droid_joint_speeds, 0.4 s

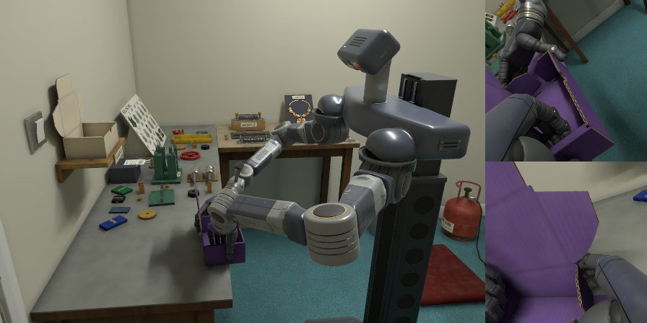R joints 66 70 -115 102 131 -9 2, 476 -65 842, -6 89 -46, 100 6 0, 96, tips 15 -22 118, 21 117 117, 5 110 124, -12 110 120, -28 106 101. L joints 45 89 -102 93 117 -52 -52, 451 88 836, 0 0 -100, -4 100 0, 17, tips 15 -34 123, 21 -66 125, 4 -66 124, -12 -65 121, -28 -65 109. Torso joints 485. Base. Camera 492 1001 1466, -8 -93 -36, -100 9 0

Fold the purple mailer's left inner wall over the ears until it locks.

[0.00, 0.00, 0.00, 0.00, 0.00, 0.00, 0.00, 0.00, 0.000, 0.000, 0.000, 0.000, 0.000, 0.000, 0.000, 0.000, 0.000, 0.000, 0.000, 0.000, 0.000, 0.000, 0.000, 0.00, 0.00, 0.00, 0.00, 0.00, 0.00, 0.00, 0.98, 0.000, -0.013, -0.007, -0.001, 0.011, -0.004, -0.001, 0.009, -0.001, 0.000, 0.000, 0.000, 0.000, 0.007, 0.000, 0.000, 0.000, 0.000, 0.000]
